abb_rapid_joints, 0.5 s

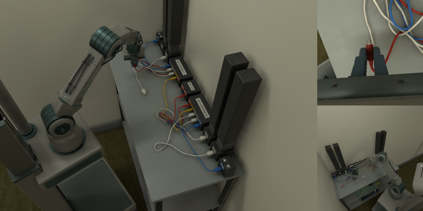R joints 6 40 37 99 -23 40 -24, 572 224 92, 8 18 -98, 89 -45 -1, 11. Torso joints 545. Base. Camera -1 -788 1168, 37 50 -78, 81 -59 0
MoveAbsJ [5.7,40.1,36.5,99.1,-23.2,40.3,-23.8], vmax, fine, tool0;
g_MoveTo 11.2;
Set_torso [544.7];
Set_base [0.0,0.0,0.0];

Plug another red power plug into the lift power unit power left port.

MoveAbsJ [11.1,32.7,25.1,108.0,-18.2,29.4,-1.2], vmax, fine, tool0;
g_MoveTo 0.0;
Set_base [-0.1,0.0,0.0];
